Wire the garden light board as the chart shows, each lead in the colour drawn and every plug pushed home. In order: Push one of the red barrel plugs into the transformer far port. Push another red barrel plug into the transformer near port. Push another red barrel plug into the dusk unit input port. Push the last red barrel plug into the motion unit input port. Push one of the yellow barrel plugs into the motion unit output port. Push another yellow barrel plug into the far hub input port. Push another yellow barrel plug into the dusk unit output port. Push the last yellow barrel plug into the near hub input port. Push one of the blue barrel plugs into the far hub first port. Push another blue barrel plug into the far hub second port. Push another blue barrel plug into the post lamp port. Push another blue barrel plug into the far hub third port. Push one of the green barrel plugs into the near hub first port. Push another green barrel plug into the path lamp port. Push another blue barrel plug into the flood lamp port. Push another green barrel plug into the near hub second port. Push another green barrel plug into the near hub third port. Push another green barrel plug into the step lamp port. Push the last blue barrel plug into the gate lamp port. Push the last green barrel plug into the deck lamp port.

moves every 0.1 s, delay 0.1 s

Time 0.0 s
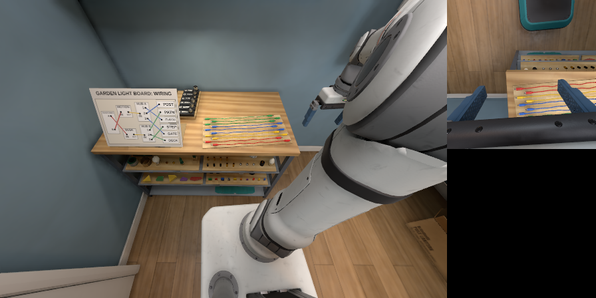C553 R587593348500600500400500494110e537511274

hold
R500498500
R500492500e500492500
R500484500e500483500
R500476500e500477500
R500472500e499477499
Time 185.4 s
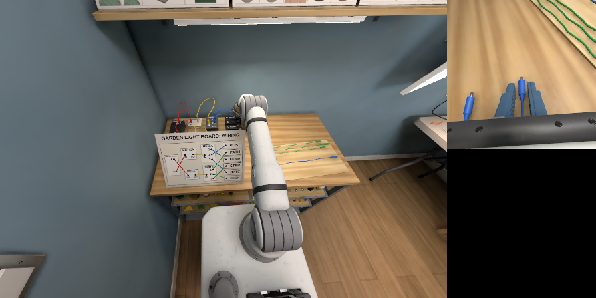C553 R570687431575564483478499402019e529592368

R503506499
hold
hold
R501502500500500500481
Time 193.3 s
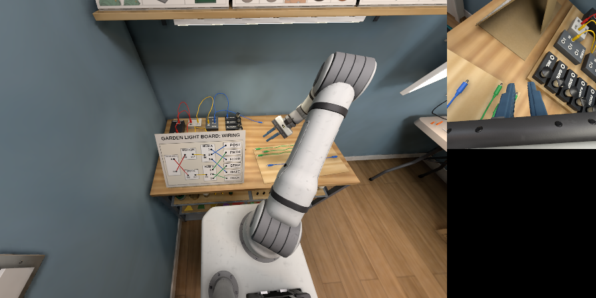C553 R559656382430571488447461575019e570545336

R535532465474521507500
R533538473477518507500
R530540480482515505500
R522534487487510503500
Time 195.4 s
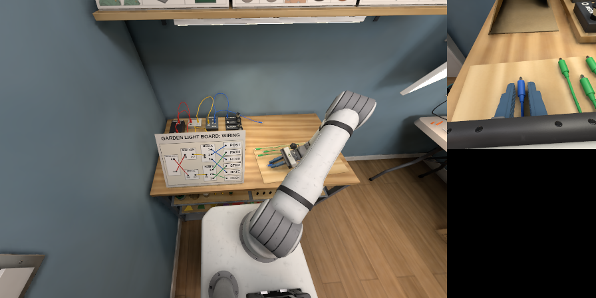C553 R568687361416553488487500599019e593571340

hold
R500502500
hold
hold
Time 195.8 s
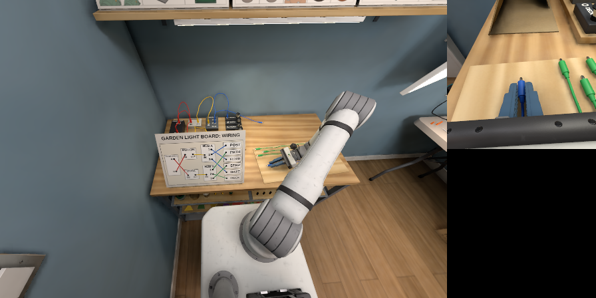C553 R568687361416553489486500599011e593571340

hold
R502487501500500498500
R504470501501499497500
R507450501503499496500
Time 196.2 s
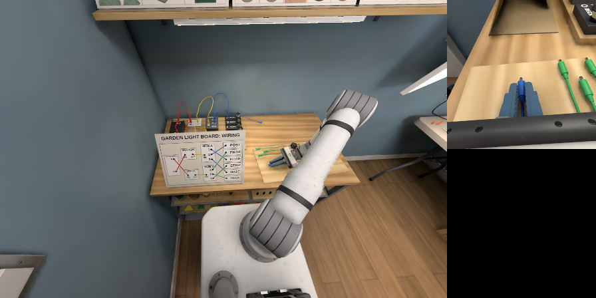C553 R568684361417554489487500599011e593570339

R511441501507498495500
R516436502513497492500
R520436502519496490500
R523437503523495488500
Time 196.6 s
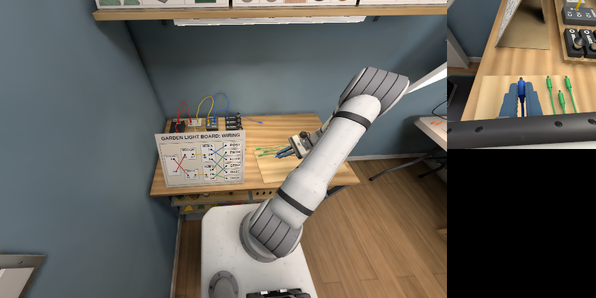C553 R575658362424565496482485597011e584544325

R525438504526494487500
R526438505527492488500
R526438507528491489500
R528439509529489490500
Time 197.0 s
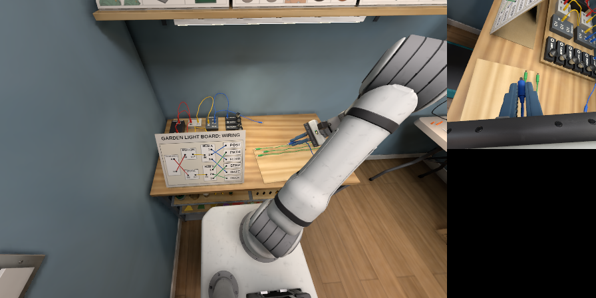C553 R584636363435575513470459586011e575530312

R529439511530487491500
R529440512530485492500
R528442513530484493500
R526445515530484493500
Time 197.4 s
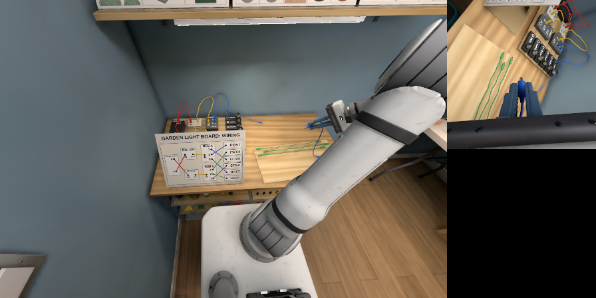C553 R595612368440573532449434555011e569522299

R523449519530483494500
R516457525529482495500
R508467531528481495500
R498479539528479496500
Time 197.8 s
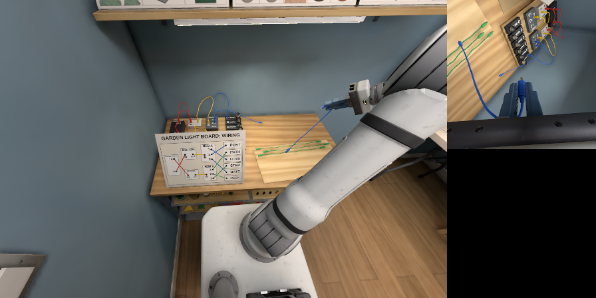C553 R603592376437563545434426512011e570522297

R490488545527478496500
R483498552526477497500
R479504555525477497500
R477507553523478497500
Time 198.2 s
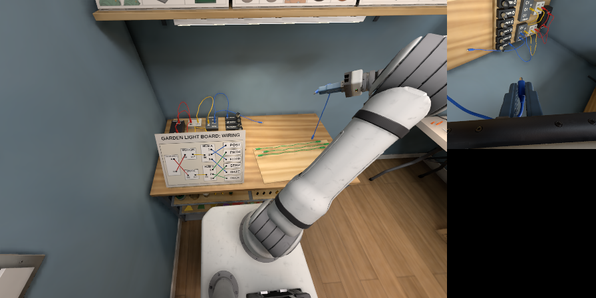C553 R598588397425549544435437458011e578531312

R479507547521481497500
R483506535516485498500
R489504524511490499500
R495502512506495500500
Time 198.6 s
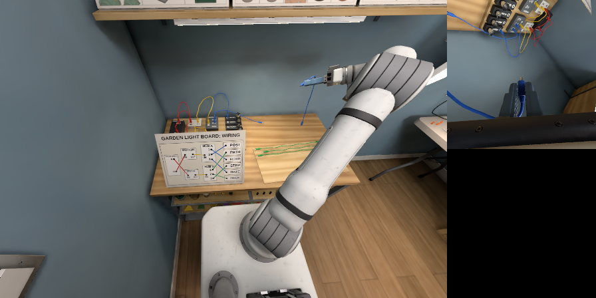C553 R592591412417543536445452432011e581541324

hold
R500500500
hold
hold
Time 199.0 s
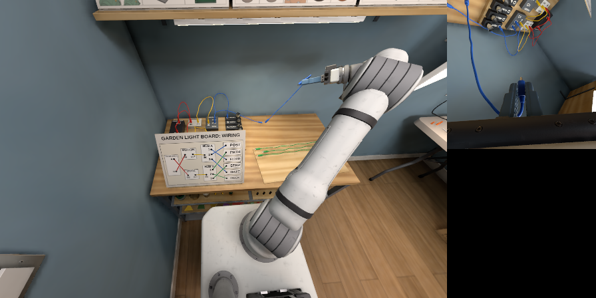C553 R591591414417542536446453430011e581542325

hold
hold
hold
hold
